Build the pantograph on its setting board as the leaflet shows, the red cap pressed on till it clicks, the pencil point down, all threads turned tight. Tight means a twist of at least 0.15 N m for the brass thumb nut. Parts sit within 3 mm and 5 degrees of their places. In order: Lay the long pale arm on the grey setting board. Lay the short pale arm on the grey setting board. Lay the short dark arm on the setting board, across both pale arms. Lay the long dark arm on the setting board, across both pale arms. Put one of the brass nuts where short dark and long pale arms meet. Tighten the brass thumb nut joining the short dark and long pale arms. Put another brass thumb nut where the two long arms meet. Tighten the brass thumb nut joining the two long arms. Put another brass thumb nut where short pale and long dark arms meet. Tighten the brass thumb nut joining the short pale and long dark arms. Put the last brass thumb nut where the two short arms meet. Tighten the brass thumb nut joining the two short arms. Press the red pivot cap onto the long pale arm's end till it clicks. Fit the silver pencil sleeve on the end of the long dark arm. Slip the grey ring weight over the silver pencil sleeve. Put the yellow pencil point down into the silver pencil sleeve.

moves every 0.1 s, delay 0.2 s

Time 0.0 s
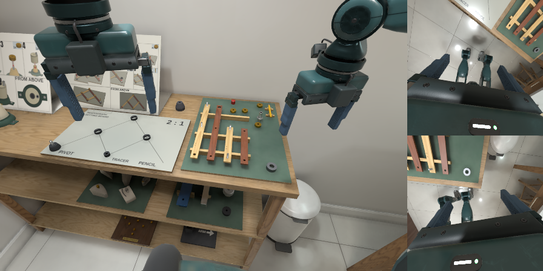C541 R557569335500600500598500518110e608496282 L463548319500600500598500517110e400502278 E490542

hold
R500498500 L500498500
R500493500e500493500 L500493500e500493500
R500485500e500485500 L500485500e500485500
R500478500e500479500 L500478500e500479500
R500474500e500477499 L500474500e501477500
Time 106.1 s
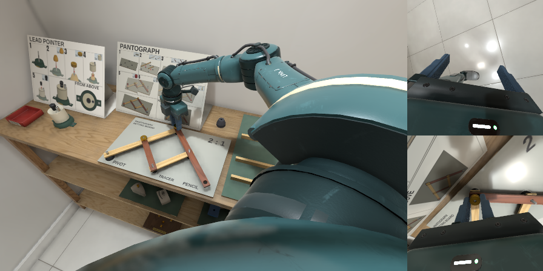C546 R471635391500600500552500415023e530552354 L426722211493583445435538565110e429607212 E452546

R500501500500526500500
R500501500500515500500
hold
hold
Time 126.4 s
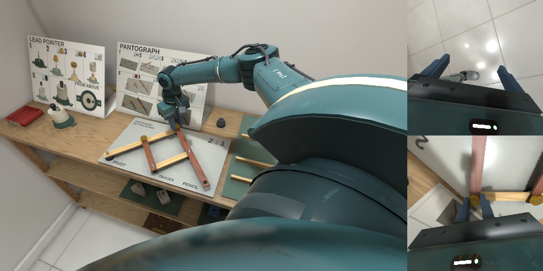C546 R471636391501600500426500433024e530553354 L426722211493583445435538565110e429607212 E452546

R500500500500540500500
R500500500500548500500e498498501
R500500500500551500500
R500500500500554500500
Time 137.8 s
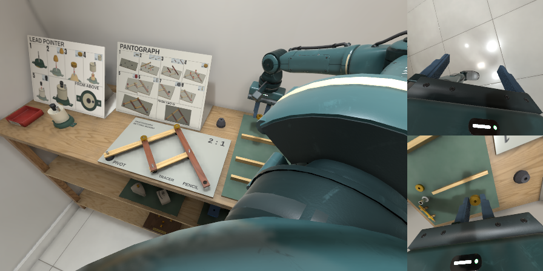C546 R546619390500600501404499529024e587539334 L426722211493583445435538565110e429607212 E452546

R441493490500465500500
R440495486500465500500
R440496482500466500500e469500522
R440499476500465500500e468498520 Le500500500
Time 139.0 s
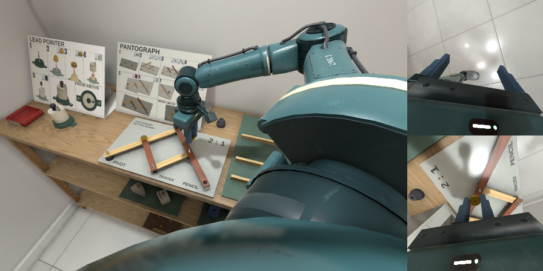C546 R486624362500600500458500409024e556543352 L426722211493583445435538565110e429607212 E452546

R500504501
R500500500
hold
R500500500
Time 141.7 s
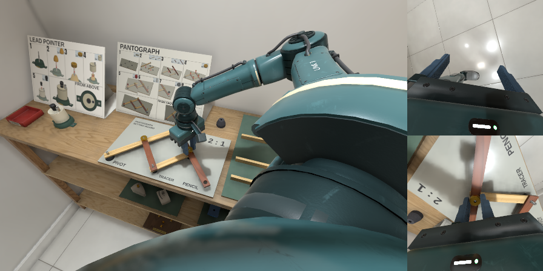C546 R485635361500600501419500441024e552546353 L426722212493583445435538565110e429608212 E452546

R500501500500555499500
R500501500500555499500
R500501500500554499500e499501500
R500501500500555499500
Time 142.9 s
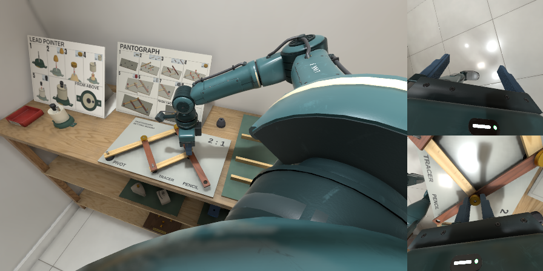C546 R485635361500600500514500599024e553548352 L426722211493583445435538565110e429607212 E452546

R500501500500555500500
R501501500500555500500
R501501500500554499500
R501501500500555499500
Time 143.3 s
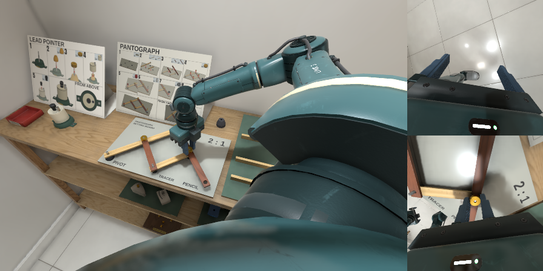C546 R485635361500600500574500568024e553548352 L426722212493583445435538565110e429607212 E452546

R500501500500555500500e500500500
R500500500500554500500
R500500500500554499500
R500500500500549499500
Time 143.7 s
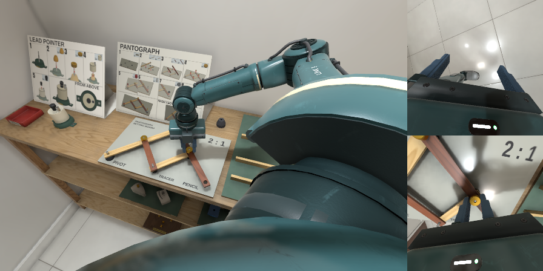C546 R485635361500600500599500486024e554549352 L426722212493583445434538565110e429608212 E452546

R500500500500543500500
R500500500500534500500
R500500500500526500500
R500500500500515500500
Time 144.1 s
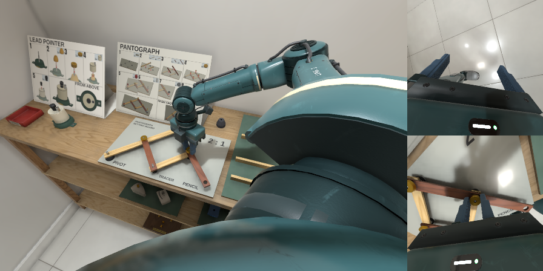C546 R485635361500600500569500428024e554550352 L426722211493583445435538565110e429608212 E452546

hold
hold
hold
R500500500500500500510
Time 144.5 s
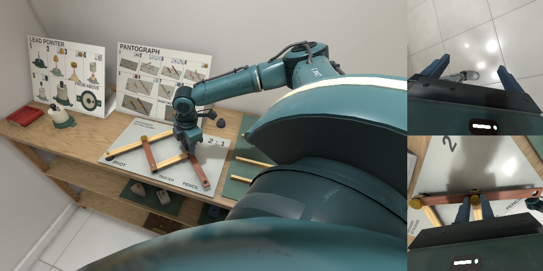C546 R485635361500600500555500417024e554550352 L426722211493583445435538565110e429608212 E452546

R500500500500500500509
hold
hold
R500500500500494500500e499496501
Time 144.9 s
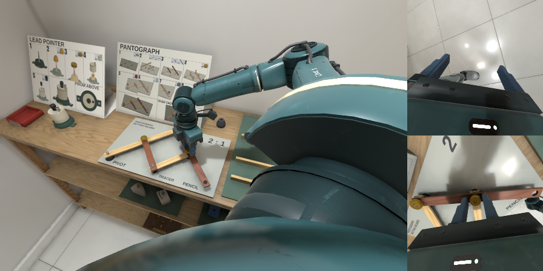C546 R485635361500600500555500416033e554550352 L426722211493583445435538565110e429608212 E452546

R500500500500484500500
R500500500500472500500
R500501500500461500500
R500501500500454500500
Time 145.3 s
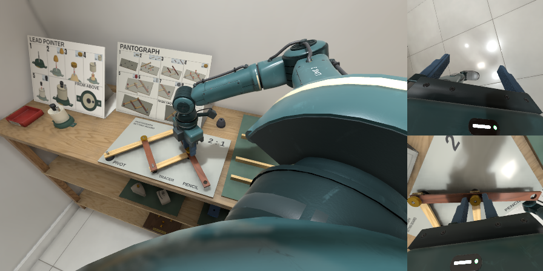C546 R485635361500600500567500426033e554549352 L426722211493583445435538565110e429608212 E452546

R500500500500449501500
R500500500500447501500e499496501
R500500500500446500500
R499499500500445500500
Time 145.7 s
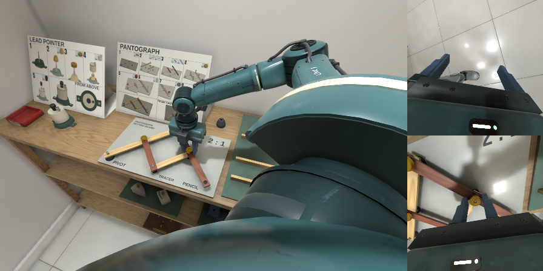C546 R485635361500600500599500483033e554549352 L426722211493583445435538565110e429608212 E452546

R500500500500446500500
R500500501500446500500
R500500500500445500500e498497501
R500500500500445500500
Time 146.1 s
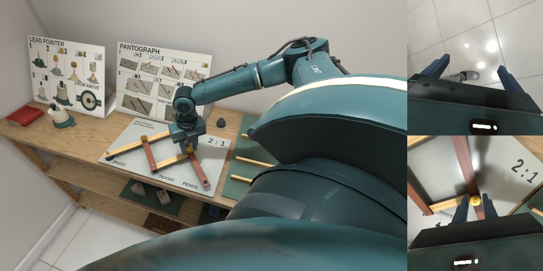C546 R485635361500600501582500558033e553548352 L426722211493583445435538565110e429607211 E452546

R500500500500445500500
R500500500500445500500
R500500500500446500500
R500500499500445500500e498496501
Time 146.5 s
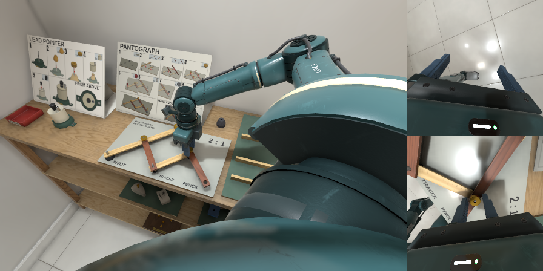C546 R485635361500600500517500598033e553547352 L426722211493583445435538565110e429607211 E452546

R500500500500446500500
R499499500500446500500
R500500500499446500500
R500500499499446500500
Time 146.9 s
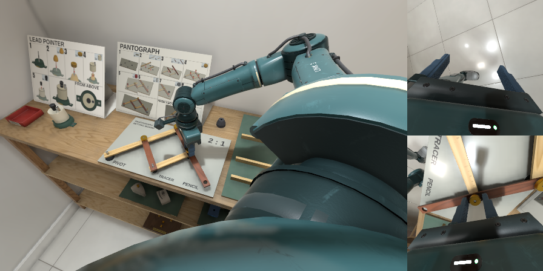C546 R485635361500600500451499587033e553547352 L426722211493583445435538565110e429607212 E452546

R500500500500446501500e498496501
R500500500500445501500
R501500500500445500500
R501500500500445500500
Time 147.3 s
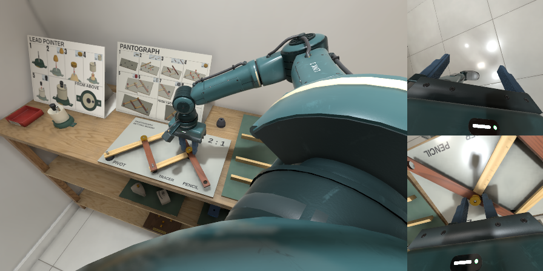C546 R485635361500600500402500519033e552546353 L426722211493583445435538565110e429607211 E452546

R500500500500446501500
R500500500500448501500
R500500500500454500500e497497501
R500500500500461500500
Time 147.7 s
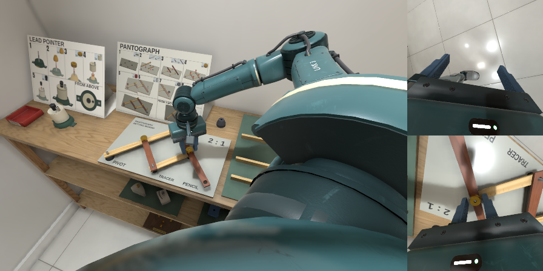C546 R485635361500600500412500452033e552546353 L426722211493583445435538565110e429607211 E452546

R500500501500469500500
R501501500500479500500
hold
hold
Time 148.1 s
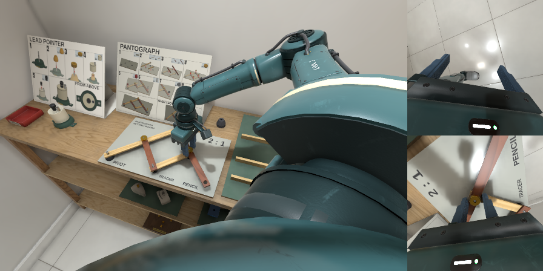C546 R485635361500600500456500410033e552545353 L426722211493583445435538565110e429607212 E452546

R500500500500500500500
R500500500500500500467
hold
hold
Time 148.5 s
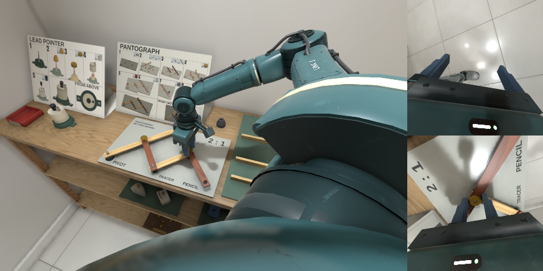C546 R485635361500600500460500408030e552545353 L426722211493583445435538565110e429607212 E452546

hold
hold
hold
R500500500500506500500
R500500500500516500500
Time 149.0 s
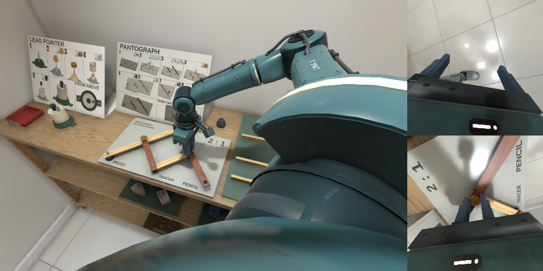C546 R485635361500600500460500408024e552545353 L426722211493583445435538565110e429607212 E452546

R500500500500528500500
R500500500500538500500
R500500500500546500500e500499500
R500500500500551500500
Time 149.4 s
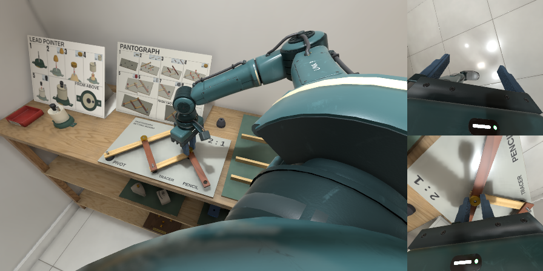C546 R485635361500600500430500429024e552546353 L426722211493583445435538565110e429607212 E452546

R500500500500554500500
R500500500500555500500
R500500500500554499500
R500500500500554499500e500501500
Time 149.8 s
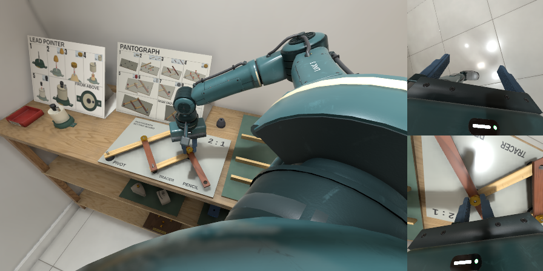C546 R485635361500600500400500496024e553546352 L426722211493583445434538565110e430608212 E452546

R500500500500555500500
R500500500500554500500
R500500500500555499500e500501500
R500500501500554499500
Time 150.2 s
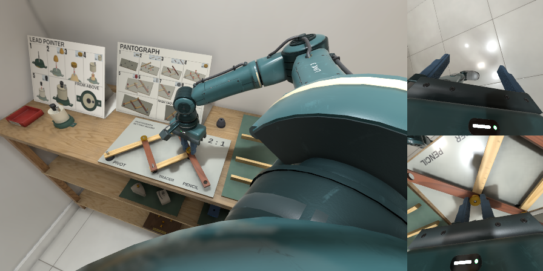C546 R485635361499600500426499567024e553547352 L426722211493583445435538565110e429608212 E452546

R500500501500555500500
R500500500500555500500e500500500
R500500500500555500500
R500500500500554500500
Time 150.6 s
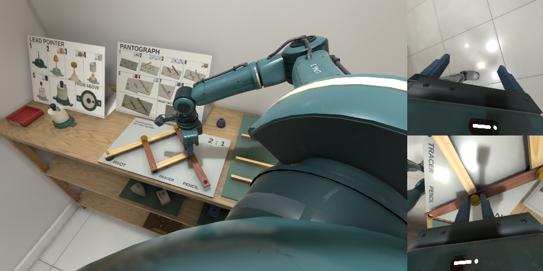C546 R485635361500600500495500600024e553548352 L426722211493583445435538565110e429607212 E452546

R500500500500554500500
R500500500500554500500
R500500500500555500500e500500500
R500500500500555500500
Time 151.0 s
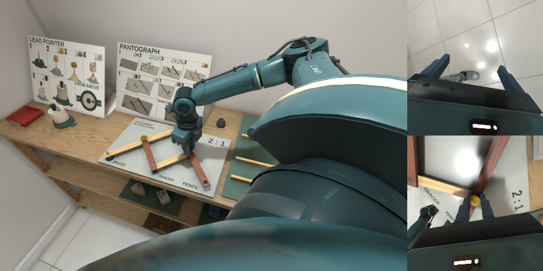C546 R485635361500600501566500575024e553549352 L426722211493583445435538565110e429607212 E452546

R500500500500554500500
R500500500500554500500
R500500500500555500500e500501500
R500500500500555500500
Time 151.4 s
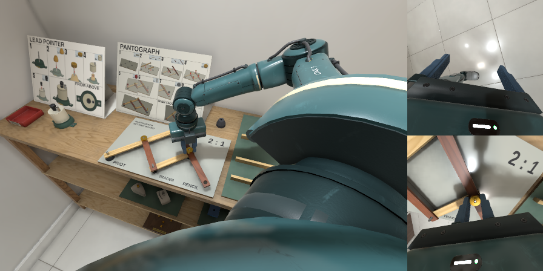C546 R485635361500600501599500516024e553549352 L426722211493583445434538565110e429608212 E452546

R500500500500552500500
R500500500500547500500
R500500500500539500500e500499500
R500500500500531500500
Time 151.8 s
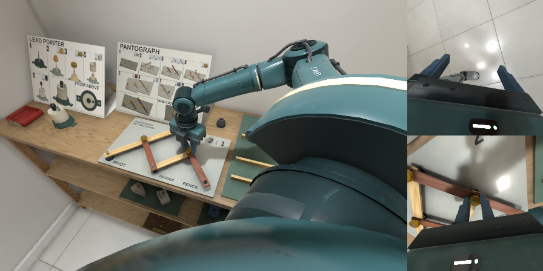C546 R485635361500600500579500438024e554550352 L426722211493583445435538565110e429607212 E452546

R500500500500521500500
R500500500500510500500
hold
hold
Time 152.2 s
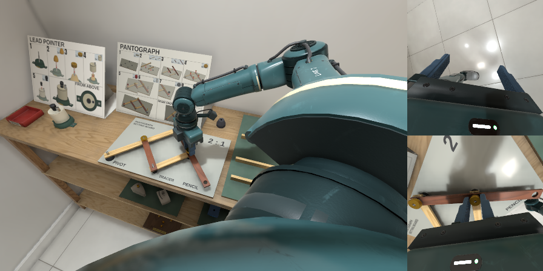C546 R485635361500600500555500416024e554550352 L426722211493583445434538565110e429608212 E452546

R500500500500500500510
R500500500500500500509
hold
hold
R500499500500498500500
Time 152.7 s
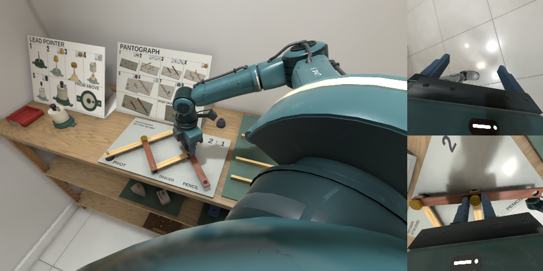C546 R485635361500600500555500416034e554550352 L426722211493583445435538565110e430608212 E452546

R500499500500489500500
R500500500500478500500
R500500500500466500500
R500500500500457500500
